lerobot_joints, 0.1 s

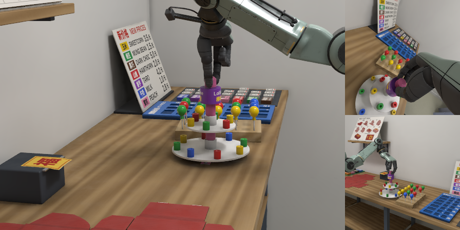R joints -2 29 91 -41 -112 70, 651 -99 1058, 0 0 -100, 6 -100 0, 21, tips 19 36 148, 31 76 150, 8 77 149, -13 52 67. Torso joints 777. Base. Camera 317 1330 1324, 28 -93 -24, -96 -29 -2
{"j1.pos": -2.4, "j2.pos": 28.6, "j3.pos": 90.9, "j4.pos": -40.6, "j5.pos": -112.4, "j6.pos": 70.3, "grip.pos": 19, "thumb_x.pos": 19.1, "thumb_y.pos": 36.0, "thumb_z.pos": 148.1, "index_x.pos": 30.8, "index_y.pos": 76.2, "index_z.pos": 149.6, "middle_x.pos": 8.2, "middle_y.pos": 76.9, "middle_z.pos": 149.1, "ring_x.pos": -13.3, "ring_y.pos": 52.1, "ring_z.pos": 67.0, "t1.pos": 776.7, "forward.pos": 0.0, "left.pos": 0.0, "turn_left.pos": 0.0}

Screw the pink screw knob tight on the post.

{"j1.pos": -2.4, "j2.pos": 28.6, "j3.pos": 91.1, "j4.pos": -40.6, "j5.pos": -112.4, "j6.pos": 70.0, "grip.pos": 7, "thumb_x.pos": 19.1, "thumb_y.pos": 36.4, "thumb_z.pos": 148.1, "index_x.pos": 30.8, "index_y.pos": 76.3, "index_z.pos": 149.6, "middle_x.pos": 8.2, "middle_y.pos": 76.9, "middle_z.pos": 149.2, "ring_x.pos": -13.3, "ring_y.pos": 51.4, "ring_z.pos": 67.3, "t1.pos": 776.8, "forward.pos": 0.0, "left.pos": 0.0, "turn_left.pos": 0.0}
